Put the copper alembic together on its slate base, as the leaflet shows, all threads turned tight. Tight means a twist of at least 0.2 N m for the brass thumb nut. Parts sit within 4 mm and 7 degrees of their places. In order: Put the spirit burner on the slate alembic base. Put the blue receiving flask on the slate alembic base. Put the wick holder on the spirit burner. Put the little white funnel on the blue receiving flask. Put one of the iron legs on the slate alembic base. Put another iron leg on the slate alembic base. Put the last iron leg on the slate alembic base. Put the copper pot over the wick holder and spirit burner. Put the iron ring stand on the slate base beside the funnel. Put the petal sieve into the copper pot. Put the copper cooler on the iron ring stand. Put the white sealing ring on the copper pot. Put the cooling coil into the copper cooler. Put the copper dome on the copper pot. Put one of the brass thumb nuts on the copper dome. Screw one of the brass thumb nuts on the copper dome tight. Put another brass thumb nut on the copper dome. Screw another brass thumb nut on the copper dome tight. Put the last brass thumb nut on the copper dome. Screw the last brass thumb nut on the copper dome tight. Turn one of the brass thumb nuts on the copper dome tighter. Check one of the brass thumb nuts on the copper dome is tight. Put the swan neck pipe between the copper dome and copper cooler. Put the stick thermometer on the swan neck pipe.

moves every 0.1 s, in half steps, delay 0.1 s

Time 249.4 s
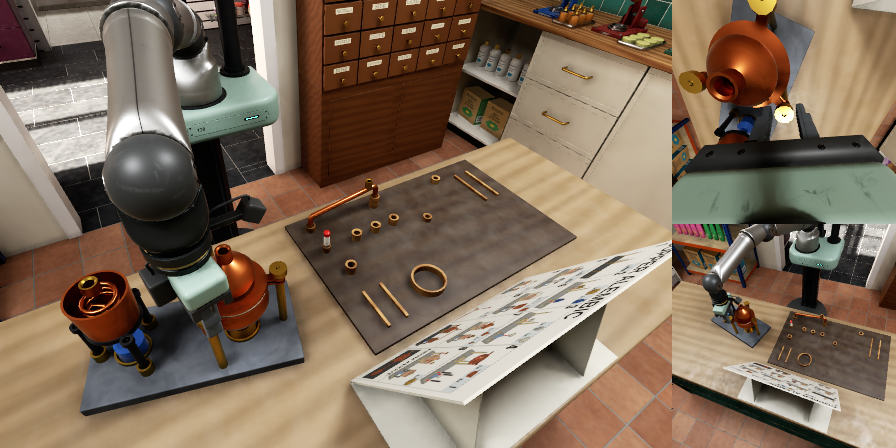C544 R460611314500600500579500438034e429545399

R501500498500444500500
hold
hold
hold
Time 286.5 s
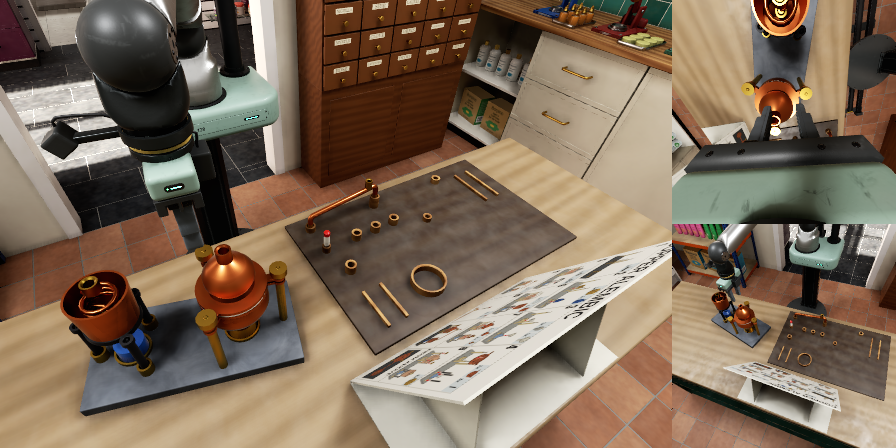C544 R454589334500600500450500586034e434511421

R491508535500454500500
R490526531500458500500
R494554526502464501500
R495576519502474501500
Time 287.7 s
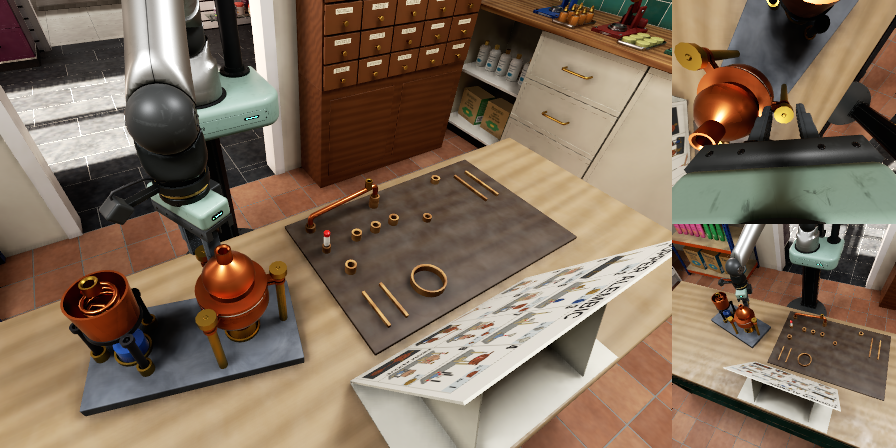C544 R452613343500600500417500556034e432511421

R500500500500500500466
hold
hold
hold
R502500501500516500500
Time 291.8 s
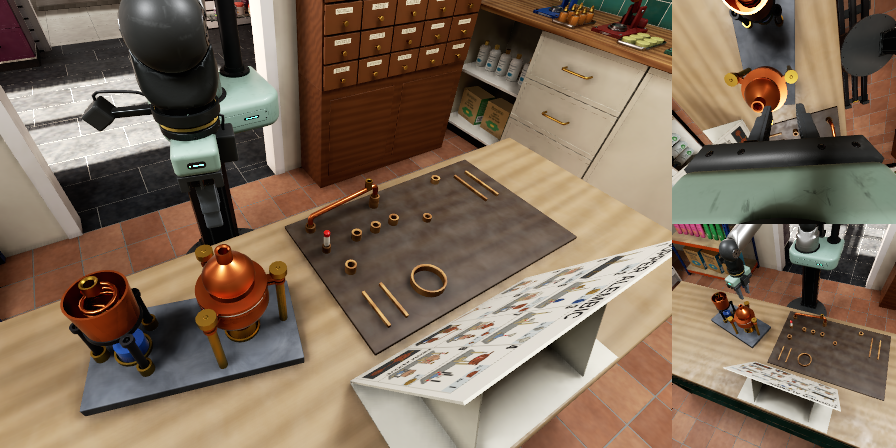C544 R461588341500600500462500592034e439508426

R526502493500456500500
R526500493500456500500
R529502492500456500500
R529504492500456500500
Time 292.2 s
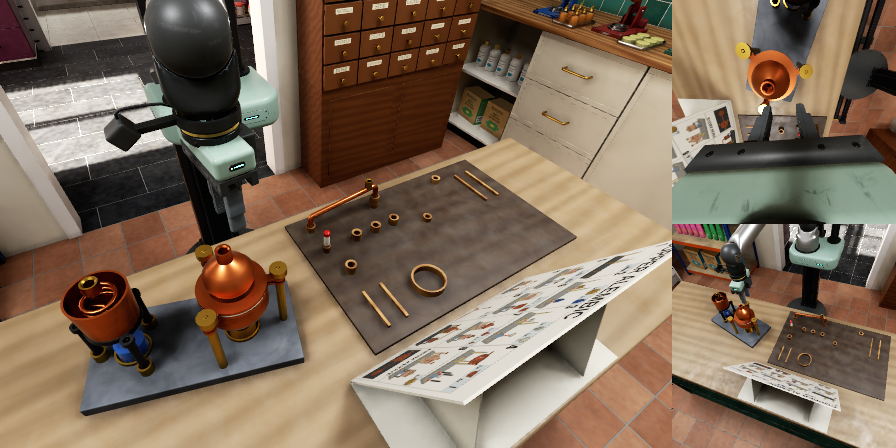C544 R468589339500600500432500574034e440511423

R526502493500456500500
R526502493500456500500
R529502492500456500500
R529502492500456500500
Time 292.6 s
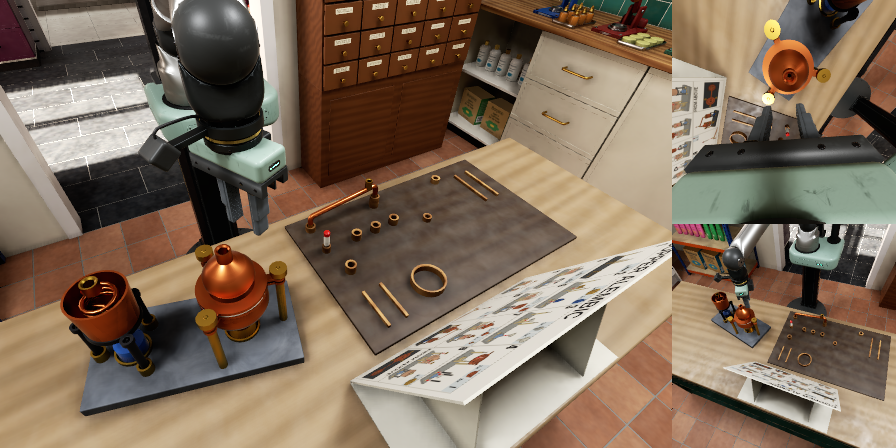C544 R474589338500600500411500546034e441515421

R526508493500456500500
R524520492500458500500
R522546494500464500500
R519568495499472497500
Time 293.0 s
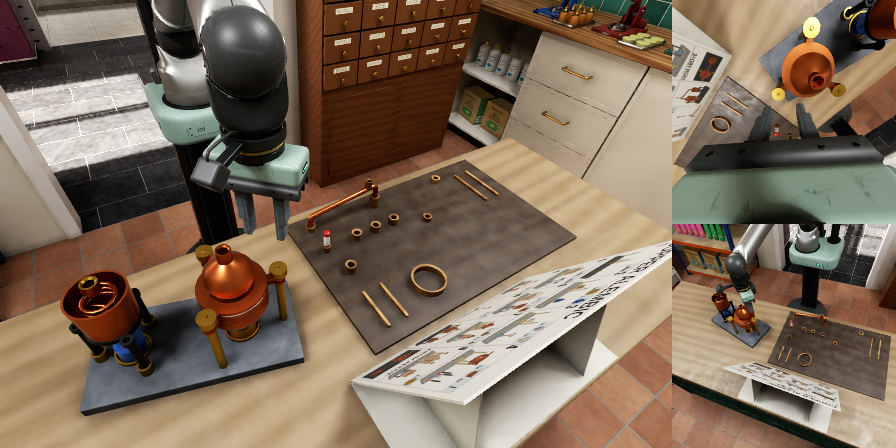C544 R479592336500600500402500519034e443519418

R512578498499482497500
R504574500500492500500
R503560499
R503538499
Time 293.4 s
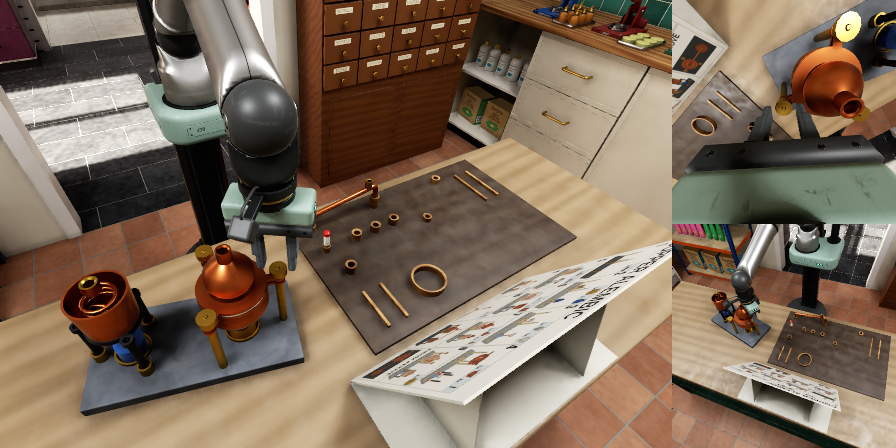C544 R481610335500600500400500507034e445525414

R499518502
hold
hold
hold
R500498500500498500466
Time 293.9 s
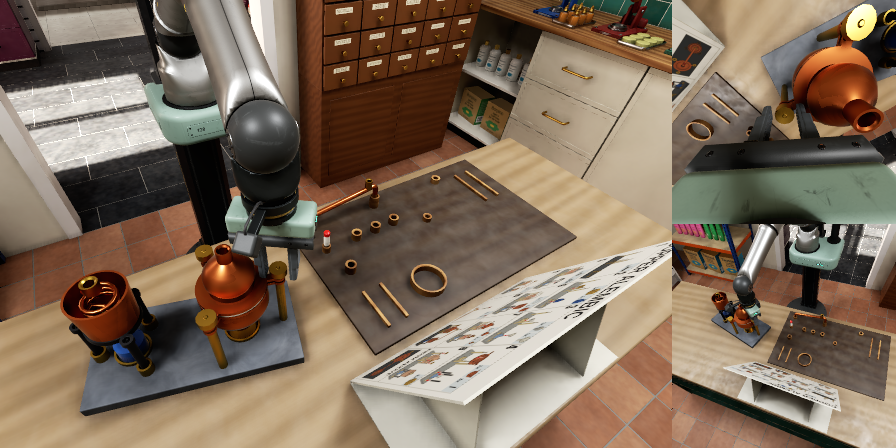C544 R481612336500600500400500507034e445526414

hold
hold
hold
R503500499500516500500
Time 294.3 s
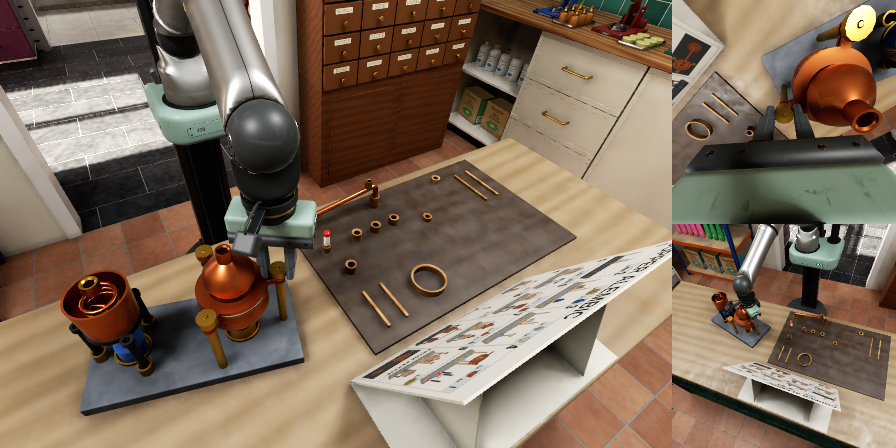C544 R481612336500600500400500506026e445526414

R503500499500544500500
R503500499500562500500
R503500499500566500500
R503500499500552500500
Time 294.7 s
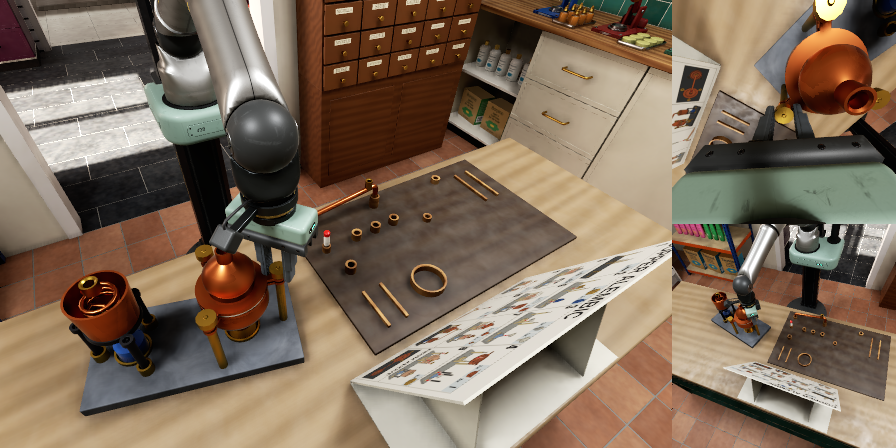C544 R481612336500600500411500546026e447526415

R503500499500526500500
hold
hold
R503500499500534500500
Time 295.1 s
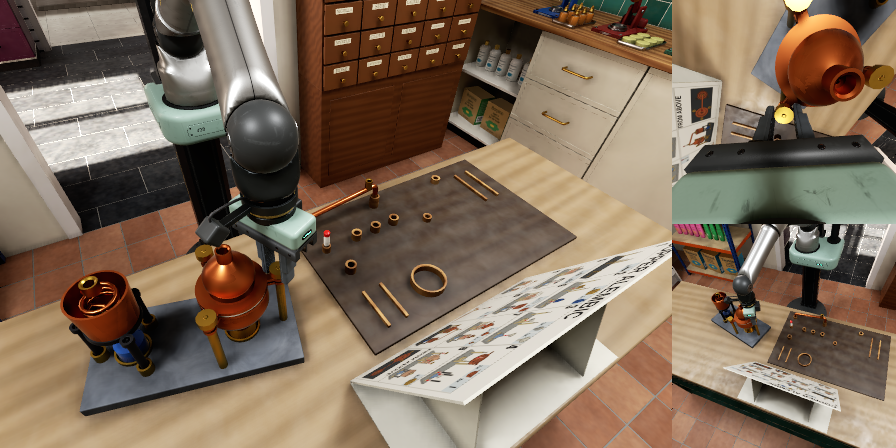C544 R481612336500600500417500555026e448526415

R503500499500562500500
R503500499500544500500
hold
hold
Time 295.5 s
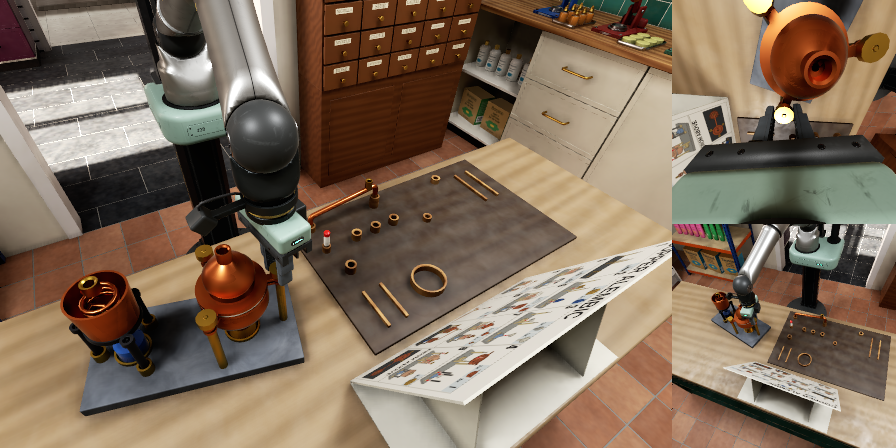C544 R481612336500600500436500577026e449527416

R503500499500534500500
R503500499500562500500
R503500499500546500500
hold
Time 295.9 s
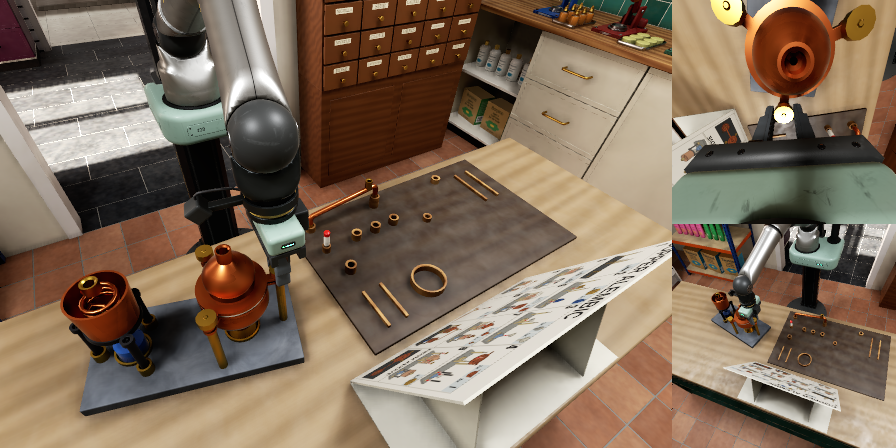C544 R481612336500600500461500592026e451527417

hold
R501500498498536499500
R501500498498564499500
R501500498500544500500
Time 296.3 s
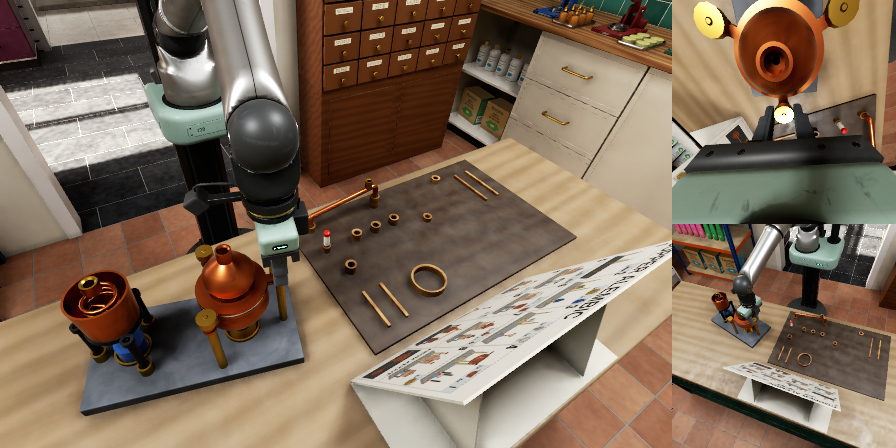C544 R481612336500600500485500599026e453527418

R499500497500514500500
hold
hold
R498500499500534500500
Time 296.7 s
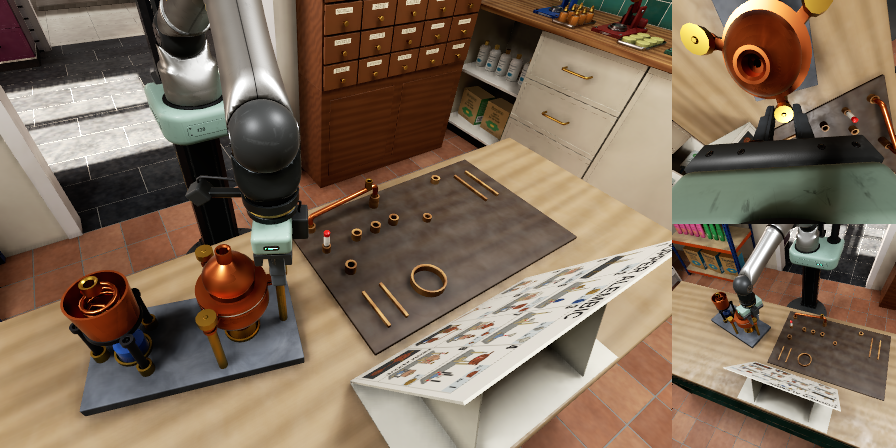C544 R481612336500600500492500600025e453528418

R498500499500562500500
R501500498500542500500
hold
hold
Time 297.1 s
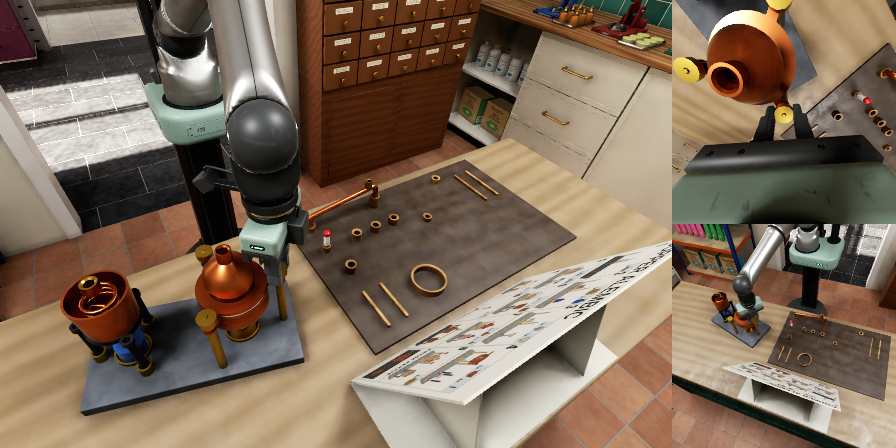C544 R481612336500600500520500598024e454528418

R500500500500536500500
R500500500500564500500
R500500500500546500500
hold
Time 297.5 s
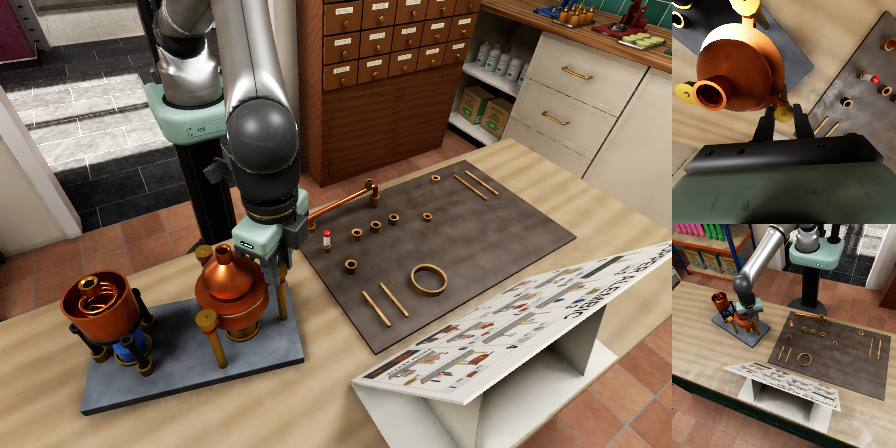C544 R481612336501600500548500588026e456529419

R500500500
hold
R500500500499502502510
R500500500499502502508
hold
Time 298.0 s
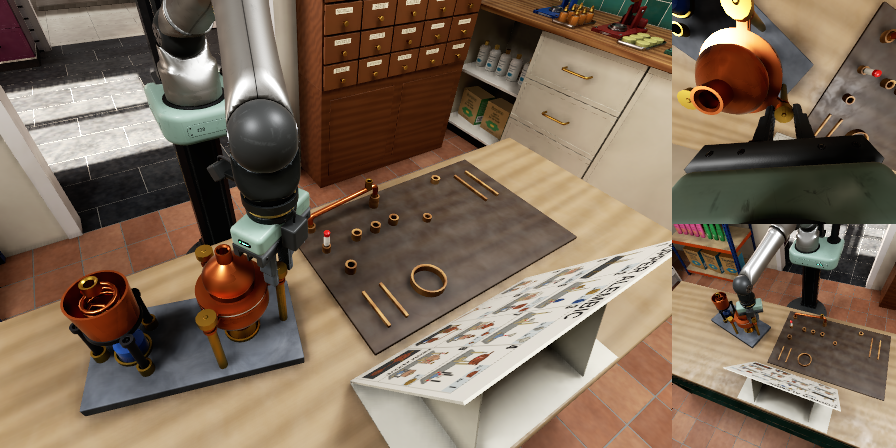C544 R481612336500600500549500587036e456529419

hold
R500500500500494500500
R500500500500462500500
R500500500500426500500
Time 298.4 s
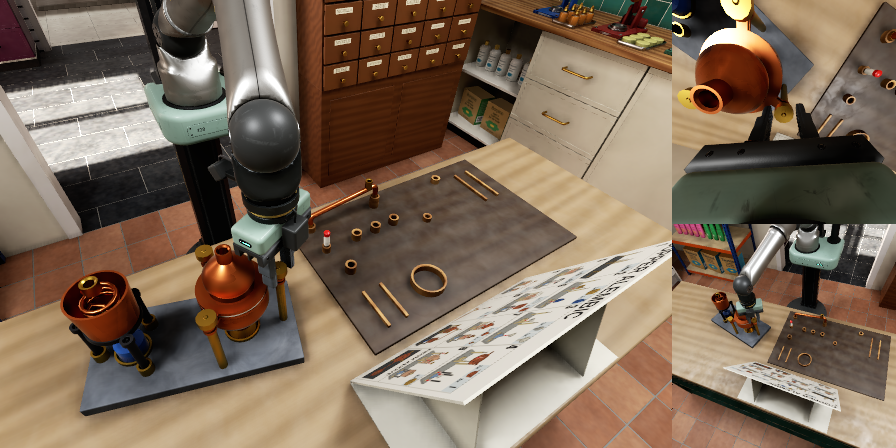C544 R481612336500600500544500590034e456528419

R498500499500412500500
R500500500500410500500
R500500500500410500500
R500500500500416500500
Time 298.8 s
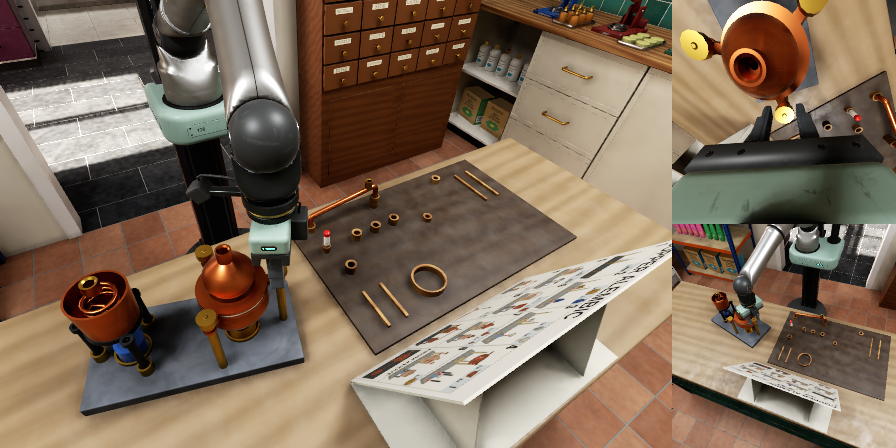C544 R481612336500600500478500598034e452527417

R500500500500450500500
R500500500500484500500
hold
hold
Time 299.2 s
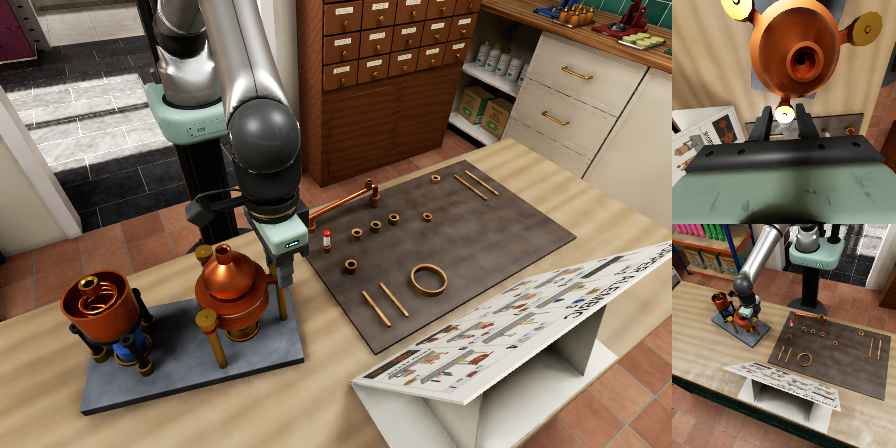C544 R481612336500600500449500586034e451527417

R500500500500502500466
hold
hold
hold
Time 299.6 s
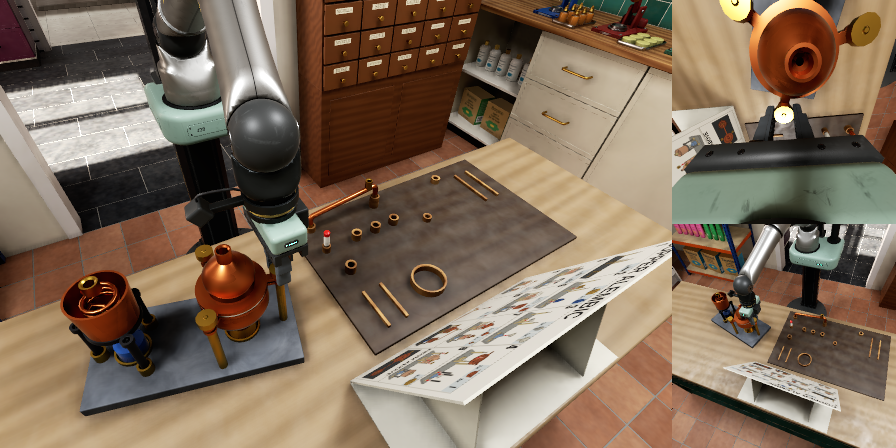C544 R481612336500600500450500586025e451527417

R501500498500506500500
R501500498500544500500
R501500498500576500500
R503500499500558500500
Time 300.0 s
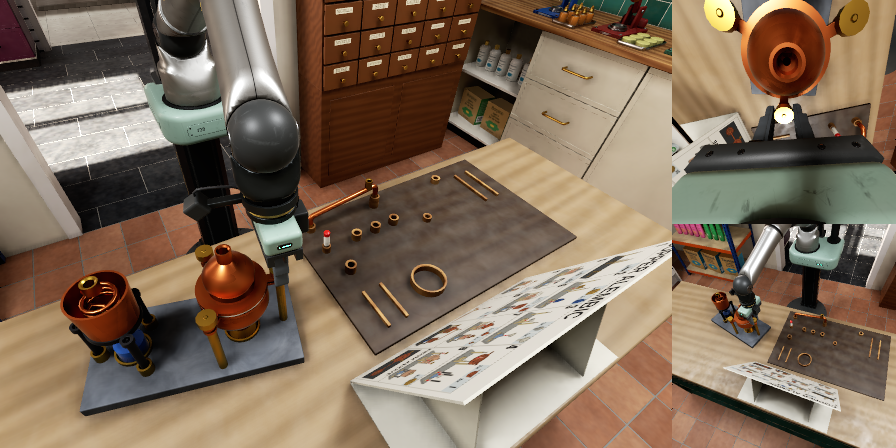C544 R481612336500600500477500597027e452527417

hold
R501500498498506499500
hold
hold
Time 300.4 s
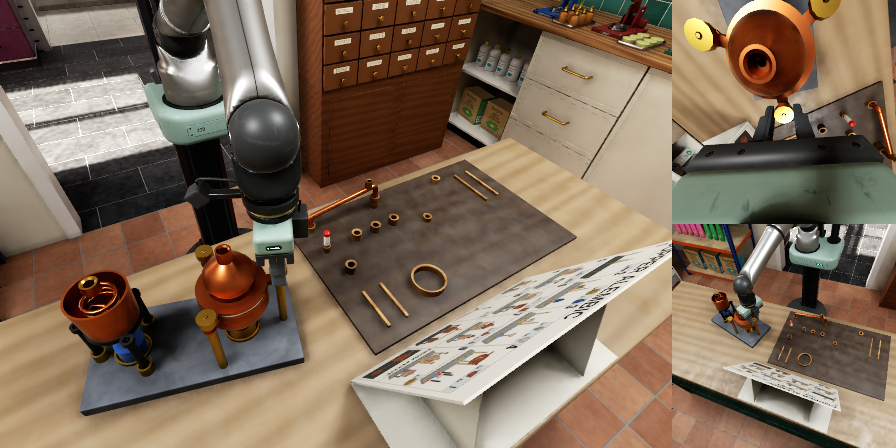C544 R481612336500600500486500599026e453527418

R501500498500502500510
R501500498500502500508
hold
hold
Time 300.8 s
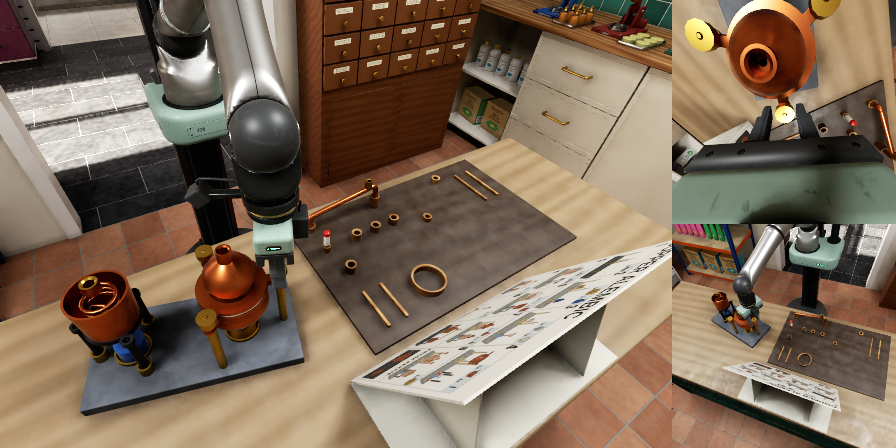C544 R481612335500600500487500599034e453528418

R499496502
R500480500
R500458500500498500500
R496438499500496500500
